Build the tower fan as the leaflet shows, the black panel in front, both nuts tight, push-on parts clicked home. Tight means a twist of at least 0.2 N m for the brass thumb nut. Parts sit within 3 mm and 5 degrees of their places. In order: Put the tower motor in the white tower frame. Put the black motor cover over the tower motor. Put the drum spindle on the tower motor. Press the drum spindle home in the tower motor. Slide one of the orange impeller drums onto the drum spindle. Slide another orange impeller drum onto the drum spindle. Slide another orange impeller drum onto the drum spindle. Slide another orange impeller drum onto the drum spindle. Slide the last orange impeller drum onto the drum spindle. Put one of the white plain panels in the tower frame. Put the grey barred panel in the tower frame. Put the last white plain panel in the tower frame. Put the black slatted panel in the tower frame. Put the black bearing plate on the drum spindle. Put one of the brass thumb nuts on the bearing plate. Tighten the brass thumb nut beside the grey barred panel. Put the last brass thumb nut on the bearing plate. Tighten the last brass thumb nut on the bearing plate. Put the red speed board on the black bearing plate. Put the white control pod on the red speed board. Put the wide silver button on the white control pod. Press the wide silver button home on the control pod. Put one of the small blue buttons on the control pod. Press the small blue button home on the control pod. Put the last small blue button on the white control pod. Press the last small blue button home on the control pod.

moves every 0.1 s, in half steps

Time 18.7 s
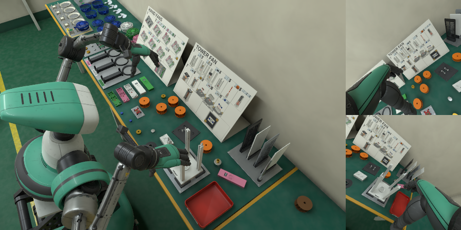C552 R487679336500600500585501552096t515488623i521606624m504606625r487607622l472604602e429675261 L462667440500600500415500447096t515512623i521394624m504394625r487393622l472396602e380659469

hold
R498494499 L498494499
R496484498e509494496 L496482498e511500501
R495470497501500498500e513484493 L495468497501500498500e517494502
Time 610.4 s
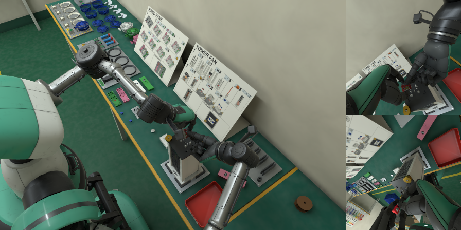C552 R507673360423500564500600501000t515541625i516552626m506544564r490541557l479540552e496668261 L502671363500600500420500440008t515469624i515438625m507456572r490460564l478461558e425630412

Lt501491498m500500497r500500497
Lm500500497r500500497l501499498
Lm500500497l501500498
Lm500500497r500500497l500500498
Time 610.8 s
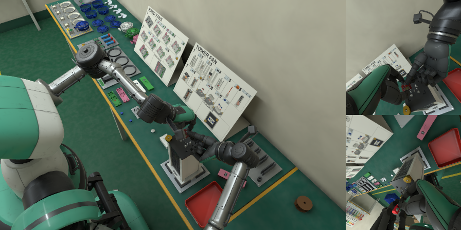C552 R507673360423500564500600501000t515541625i516552626m506544564r490541557l479540552e496668261 L502671363500600500420500440007t515469624i515438625m507456568r490460561l479460555e425630412

hold
Lm500500498r500499498l500499498
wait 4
Lt500492498
hold
hold
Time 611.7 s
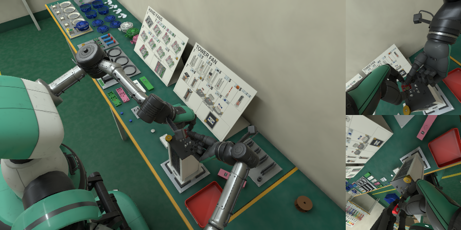C552 R507673360423500564500600501000t515541625i516552626m506544564r490541557l479540552e496668261 L502671363500600500420500440007t515469624i515438625m507456566r490459559l479459553e425630412

hold
hold
Rt501505498i501495498
R501500498t499500500i500499500
Rt500499500i500501500
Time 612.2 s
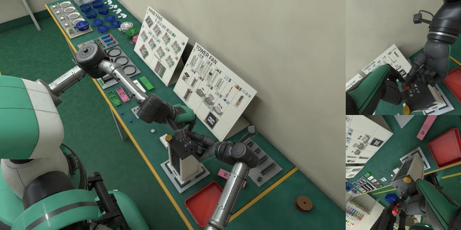C552 R507673360423500564500600501000t514540625i516553626m506544564r490541557l479540552e496668261 L502671363500600500420500440007t515469624i515438625m507456566r490459559l479459553e425630412

Rt501499500i500501500
Rt501498500i500502500
Rt501498500i500503500
Rt500494500i499507500m500500502r500500503l500499502
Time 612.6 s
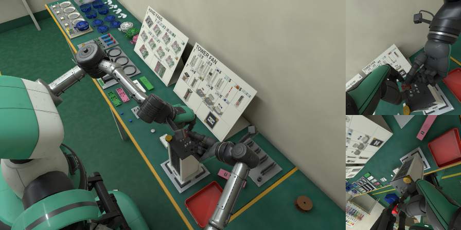C552 R507673360423500564500600501000t515538625i516555626m506544564r490541557l479540552e496669261 L502671363500600500420500440007t515469624i515438625m507456566r490459559l479459553e425630412

Rl500499505
Ri499504500m500500506
Rr500500505
Rm500500503l500500502
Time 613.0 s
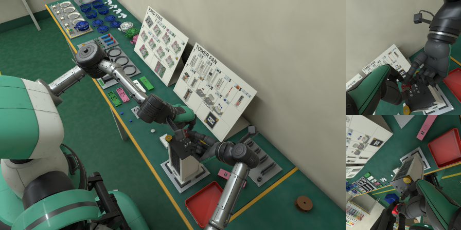C552 R507673360423500564500600501004t515533625i515561626m507543570r490540561l478539556e496669261 L502671363500600500420500440007t515469624i515438625m507456566r490459559l479459553e425630412

Rm500500502r500500504
Rm500500502l500500502
R501498498m500500502r500500502
R505498496m500500502l501500501
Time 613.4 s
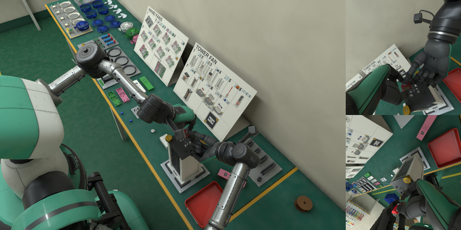C552 R507673360423500564500600501005t515533625i515561626m507543572r490540566l478539559e496668261 L502671363500600500420500440007t515469624i515438625m507456566r490459559l479459553e425630412

R511500490m500500502l501500501
R521500482
R532498473e502488494
R543492463
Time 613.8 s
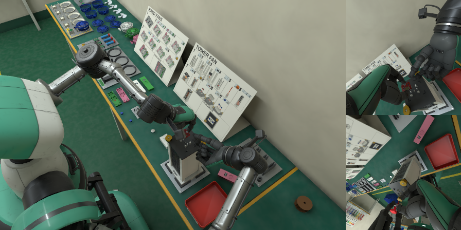C552 R513673355423500564500600501005t515533625i515561626m507543574r490540566l479539560e497667260 L502672363500600500420500440007t515469624i515438625m507456566r490459559l479459553e425630412

R550480456
R548474455499496494500
R540474457501488484500
R527480462502484475500
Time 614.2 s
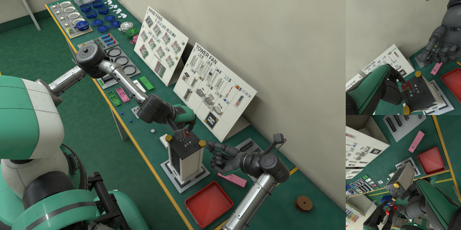C552 R523668346420505560508600501005t515533625i515561626m507543574r490540566l479539560e498663261 L502671363500600500420500440007t515469624i515438625m507456566r490459559l479459553e425630412

R515488469502480471500
R507492474501478469500
R506492475502478468500
R506494475502480468500
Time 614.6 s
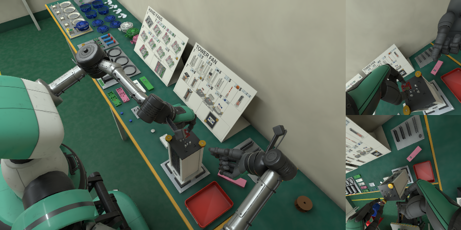C552 R524667339415524547530595506005t515533625i515561626m507543574r490540566l479539560e498660261 L502671363500600500420500440007t515469624i515438625m507456566r490459559l479459553e425630412

R505492477502480468500
R504492476502478468500
R505492477502478471500
R504494479502480471500
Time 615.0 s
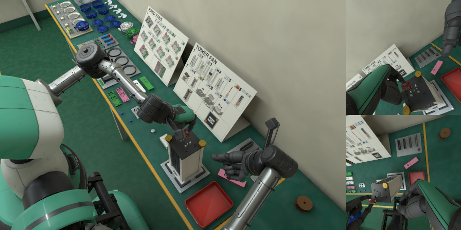C552 R526666334416542534549586514005t515533625i515561626m507543574r490540566l479539560e498657259 L502671363500600500420500440007t515469624i515438625m507456566r490459559l479459553e425630412

R504494479502480468500
R502494478502478468500
R502492478502478468500
R502492478502478468500
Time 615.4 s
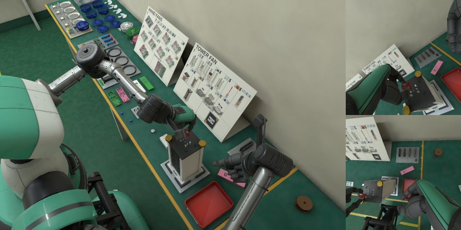C552 R527666328424562521565572524005t515533625i515561626m507543574r490540566l479539560e497656255 L502671363500600500420500440007t515469624i515438625m507456566r490459559l479459553e425630412

R502494478502480471500e490490472
R501494479502480471500e490488472
R501494477501478469500
R501494477502478468500
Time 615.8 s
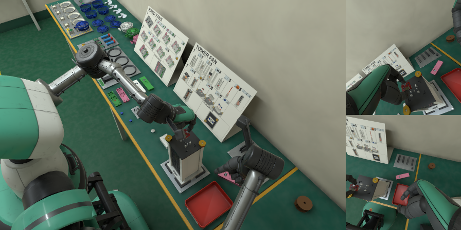C552 R528665323437577511575555537005t515533625i515561626m507543574r490540566l479539560e495653249 L502671363500600500420500440007t515469624i515438625m507456566r490459559l479459553e425630412

R501494477503480469500
R502494478503480469500
R501496477501480469500
R501496477501478469500
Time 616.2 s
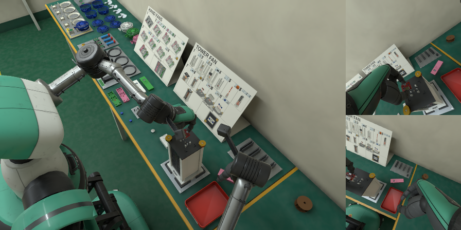C552 R529665318456590504579537549005t515533625i515561626m507543574r490540566l479539560e491653242 L502671363500600500420500440007t515469624i515438625m507456566r490459559l479459553e425630412

R502494475503478469500
R500496474503480469500
R498496473502480471500
R501494472501478469500
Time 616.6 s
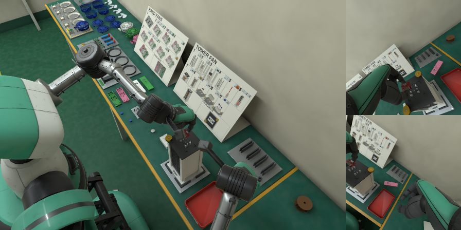C552 R530664312477597500576517563005t515533625i515561626m507543574r490540566l479539560e485652233 L502671363500600500420500440007t515469624i515438625m507456566r490459559l479459553e425630412

R501496472501478469500
R501498472502480471500
R500496474502484475500
R500496481502488482500
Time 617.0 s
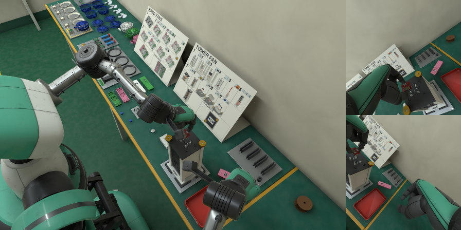C552 R531664306498600499568502573005t515533625i515561626m507543574r490540566l479539560e476648224 L502671363500600500420500440007t515469624i515438625m507456566r490459559l479459553e425630412

hold
hold
hold
R500500500
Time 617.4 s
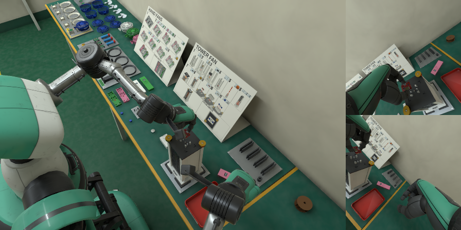C552 R532664306500600500567500574005t515533625i515561626m507543574r490540566l479539560e474647222 L502672363500600500420500440007t515469624i515438625m507456566r490459559l479459553e425630412

L499508502494502501500
L501522503489502502500
L501534506487504501500
L502538508487504501500
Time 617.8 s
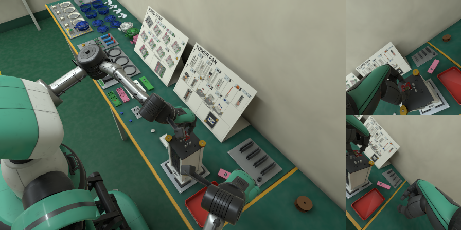C552 R532664306499600500567500574005t515533625i515561626m507543574r490540566l479539560e474647222 L502677363499600493419495442007t515469624i515438625m507456566r490459559l479459553e424634414

L501534506489502502500
L501524503
L498516499
hold
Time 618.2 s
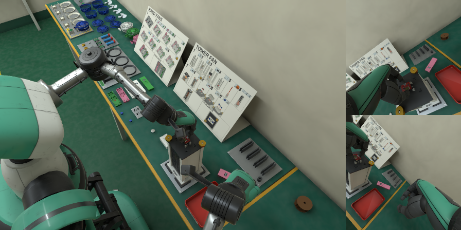C552 R532664306499600500567500574005t515533625i515561626m507543574r490540566l479539560e474647222 L502682364498599489419492442007t515469624i515438625m507456566r490459559l479459553e423638417

hold
hold
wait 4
L500502500496502500500
L502504501
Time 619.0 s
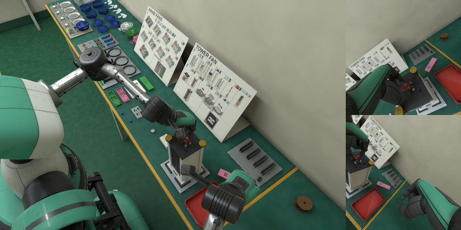C552 R532664306499600500567500574005t515533625i515561626m507543574r490540566l479539560e474647222 L502682364498599488418492443007t515469624i515438625m507456566r490459559l479459553e423638417

L501506503494500498500
L499506502493500500500
hold
hold
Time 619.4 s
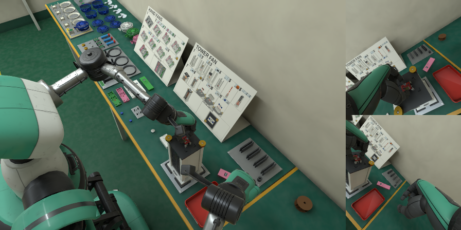C552 R532664306499600500567500574005t515533625i515561626m507543574r490540566l479539560e474647222 L502683364498599484418489444007t515469624i515438625m507456566r490459559l479459553e422640418

hold
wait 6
L497500501
L497502501
hold
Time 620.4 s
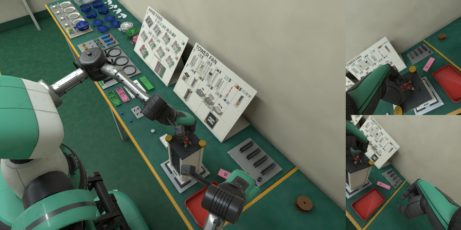C552 R532664306499600500567500574005t515533625i515561626m507543574r490540566l479539560e474647222 L502683364498599484418489444007t515469624i515438625m507456566r490459559l479459553e422640419

L500502500
hold
L500502500
L500502500e497492501
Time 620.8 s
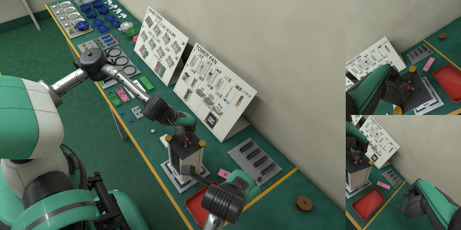C552 R532664306499600500567500574005t515533625i515561626m507543574r490540566l479539560e474647222 L502684364498599484418489444007t515469624i515438625m507456566r490459559l479459553e422640419

Le497492501
L500500500
L500502500
hold
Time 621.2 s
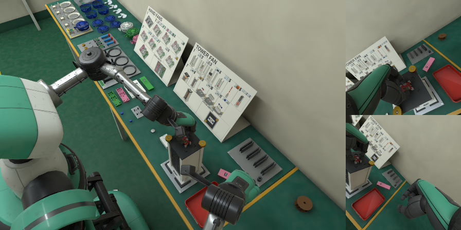C552 R532664306499600500567501574005t515533625i515561626m507543574r490540566l479539560e474647222 L502684364498599484418489444007t515469624i515438625m507456566r490459559l479459553e422639418

hold
hold
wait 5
L497502501
hold
